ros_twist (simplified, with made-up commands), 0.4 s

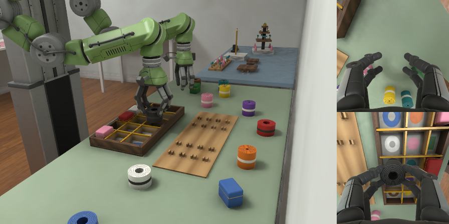R 385 -31 80, 0 0 -100, -100 0 0, 40, tips 18 -28 146, 18 28 147, -18 27 146, -18 -27 146. L 371 291 74, 0 0 -100, -61 79 0, 49, tips 18 32 147, 18 -32 147, -18 -33 147, -18 32 147. Base. Camera 807 -838 439, -39 84 -38, 91 40 -3

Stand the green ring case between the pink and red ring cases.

right_twist: {linear: {x: 0.000, y: 0.000, z: 0.000}, angular: {x: 0.00, y: 0.00, z: 0.00}}
right_gripper: {position: 0.025}
right_thumb: {thumb_x: 0.000, thumb_y: 0.000, thumb_z: 0.000}
right_index: {index_x: 0.000, index_y: 0.000, index_z: 0.000}
right_middle: {middle_x: 0.000, middle_y: 0.000, middle_z: 0.000}
right_ring: {ring_x: 0.000, ring_y: 0.000, ring_z: 0.000}
left_twist: {linear: {x: 0.013, y: 0.108, z: 0.001}, angular: {x: 0.00, y: -0.02, z: 0.72}}
left_gripper: {position: 0.049}
left_thumb: {thumb_x: 0.000, thumb_y: 0.000, thumb_z: 0.000}
left_index: {index_x: 0.000, index_y: 0.000, index_z: 0.000}
left_middle: {middle_x: 0.000, middle_y: 0.000, middle_z: 0.000}
left_ring: {ring_x: 0.000, ring_y: 0.000, ring_z: 0.000}
cmd_vel: {linear: {x: 0.000, y: 0.000}, angular: {z: 0.000}}
